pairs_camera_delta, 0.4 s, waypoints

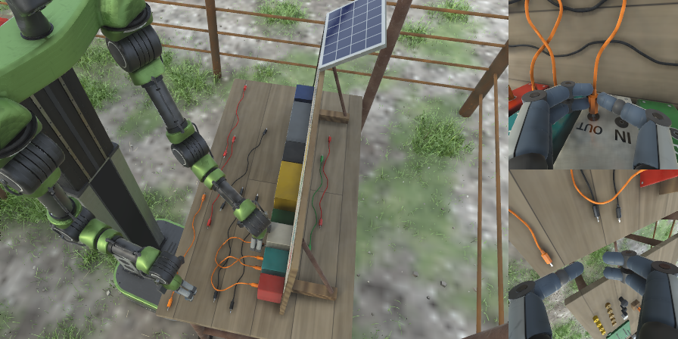R -237 432 1246, 37 65 66, 84 6 -54, 24, tips 0 -21 129, 12 20 131, -12 20 130. L 14 299 1421, -6 74 67, 25 -64 72, 6, tips 0 13 127, 12 -9 130, -12 -11 131. Base. Camera 2248, 0 -56 -83

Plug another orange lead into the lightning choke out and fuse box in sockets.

R: position x=+0 y=+0 z=+0 rotation rx=+0.1 ry=+0.0 rz=+0.0 grip=-1 thumb thumb_x=+0 thumb_y=+0 thumb_z=+0 index index_x=+0 index_y=+0 index_z=+0 middle middle_x=+0 middle_y=+0 middle_z=+0 | L: position x=+4 y=+1 z=-1 rotation rx=-0.1 ry=+0.0 rz=+0.0 grip=-6 thumb thumb_x=+0 thumb_y=-7 thumb_z=-4 index index_x=+0 index_y=+6 index_z=-4 middle middle_x=+0 middle_y=+8 middle_z=-5 | base forward=+0 left=+0 turn_left=+0.0
